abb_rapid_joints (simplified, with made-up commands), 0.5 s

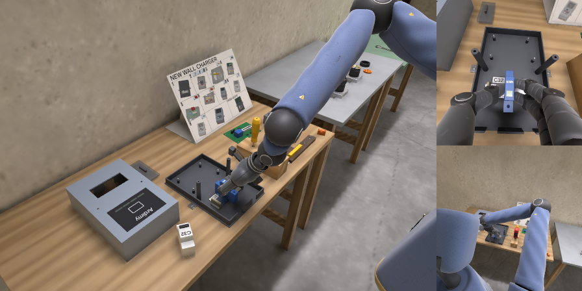R joints 114 -16 -109 109 -66 -19 -80, 593 357 66, 51 20 -84, 41 -91 3, 11, tips 0 -18 175, 15 16 177, -15 16 177. Torso joints 617. Base. Camera -64 713 790, 72 -35 -60, -42 -91 2
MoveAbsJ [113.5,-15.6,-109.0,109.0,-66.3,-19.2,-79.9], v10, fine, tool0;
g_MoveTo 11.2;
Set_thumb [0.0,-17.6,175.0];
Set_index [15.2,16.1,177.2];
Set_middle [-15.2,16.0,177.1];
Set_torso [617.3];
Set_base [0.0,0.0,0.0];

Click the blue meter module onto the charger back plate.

MoveAbsJ [112.6,-16.1,-110.5,108.4,-65.1,-20.1,-80.2], v20, fine, tool0;
g_MoveTo 0.0;
Set_thumb [0.0,11.7,159.7];
Set_index [15.2,-8.9,165.4];
Set_middle [-15.2,-8.9,165.4];
